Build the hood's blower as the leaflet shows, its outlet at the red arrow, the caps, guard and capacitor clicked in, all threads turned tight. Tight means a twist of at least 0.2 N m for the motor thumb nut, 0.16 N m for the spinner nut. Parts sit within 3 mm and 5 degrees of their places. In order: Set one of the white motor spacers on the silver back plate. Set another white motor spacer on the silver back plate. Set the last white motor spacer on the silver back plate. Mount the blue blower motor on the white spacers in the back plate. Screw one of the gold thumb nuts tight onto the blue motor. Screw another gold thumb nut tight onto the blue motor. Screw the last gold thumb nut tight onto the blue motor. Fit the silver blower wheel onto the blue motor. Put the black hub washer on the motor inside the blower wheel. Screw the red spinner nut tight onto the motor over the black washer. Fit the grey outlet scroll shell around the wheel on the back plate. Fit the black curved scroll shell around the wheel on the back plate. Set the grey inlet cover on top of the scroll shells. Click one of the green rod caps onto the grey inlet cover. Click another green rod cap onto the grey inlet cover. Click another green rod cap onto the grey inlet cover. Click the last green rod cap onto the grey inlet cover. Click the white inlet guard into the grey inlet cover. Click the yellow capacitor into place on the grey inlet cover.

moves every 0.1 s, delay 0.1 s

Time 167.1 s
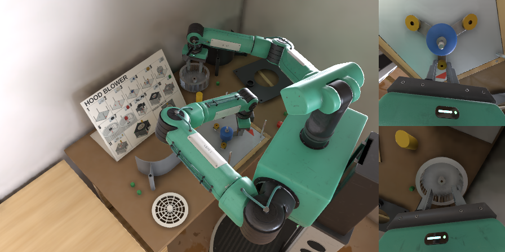C555 R508799548500600500405500531049e598754529 L555811466499600500502500600023e487725411

L500499499500552500500
L500499499500551500500e500500500
L500499499501551500500
L500499499501551500500
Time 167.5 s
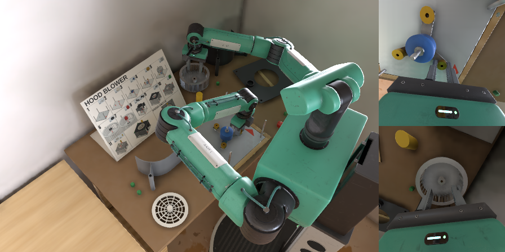C555 R508799548500600500405500531049e598754529 L555811465499600500578501563023e487724411

L500498499500551500500e499498500
L500498499500552500500
L500498499500552500500
L500498499500552500500e500500501
